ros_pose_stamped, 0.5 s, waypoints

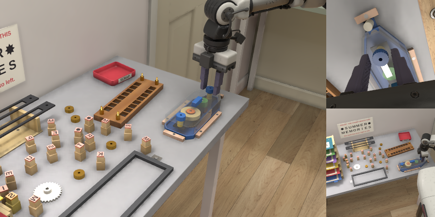R 607 45 57, 0 0 -100, -100 0 0, 33. Camera 60 888 602, 55 -65 -53, -74 -67 5
pose: {position: {x: 0.6072, y: 0.0447, z: 0.0573}, orientation: {x: -0.708, y: 0.707, z: -0.002, w: 0.001}}
gripper: {position: 0.0333}

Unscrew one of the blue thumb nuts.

pose: {position: {x: 0.6072, y: 0.0445, z: 0.0569}, orientation: {x: -0.629, y: 0.777, z: -0.002, w: 0.002}}
gripper: {position: 0.0173}
